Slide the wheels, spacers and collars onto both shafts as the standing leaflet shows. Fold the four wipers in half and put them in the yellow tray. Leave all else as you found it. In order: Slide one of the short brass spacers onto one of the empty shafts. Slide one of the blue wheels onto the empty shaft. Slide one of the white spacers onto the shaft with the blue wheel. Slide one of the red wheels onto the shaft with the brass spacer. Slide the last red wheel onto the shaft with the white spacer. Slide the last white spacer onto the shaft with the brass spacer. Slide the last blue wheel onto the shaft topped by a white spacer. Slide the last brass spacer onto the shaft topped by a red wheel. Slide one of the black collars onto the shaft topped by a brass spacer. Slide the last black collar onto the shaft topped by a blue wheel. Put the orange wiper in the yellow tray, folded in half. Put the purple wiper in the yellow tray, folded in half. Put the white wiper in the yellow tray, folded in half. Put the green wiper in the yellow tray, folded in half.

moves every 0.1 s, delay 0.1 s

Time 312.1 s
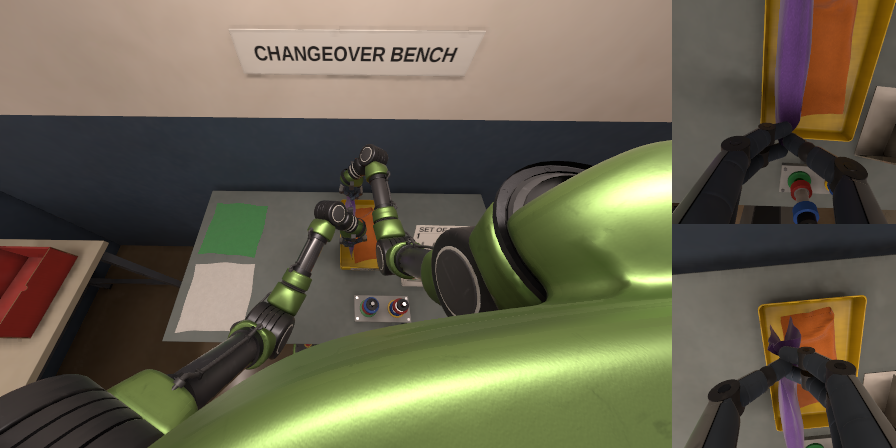C563 R516699390502600500600498497000t500500639i512503644m488506645e542650303 L514699336502600500600498497000t500508641i512500646m488498642e458651258 E478562

R469488499500500502500 L470489499
R468495499 L468495499
R467501499 L468501499500500501500
R470509499 L469509499
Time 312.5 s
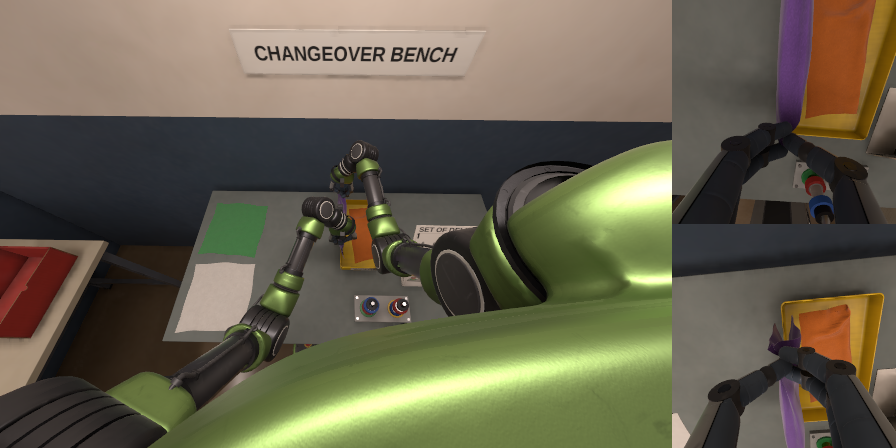C563 R506696390501600500600499497000t500500639i512503644m488506645e539649305 L504696336501600500600499497000t500508641i512500646m488498642e455652256 E478562

R474514499 L474515499
R482519499 L481519499
R489519499501500501500 L489520499
R497517499 L497517498
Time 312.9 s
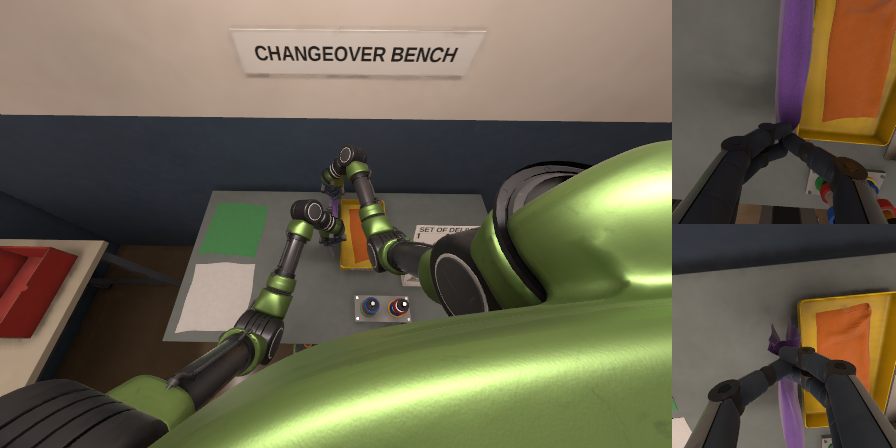C563 R499702390501600500600499497000t500500639i512503644m488506645e537648306 L497702336500600500600500497000t500508641i512500646m488498642e453653255 E478562

R501513498 L502513498
hold
hold
L500500499
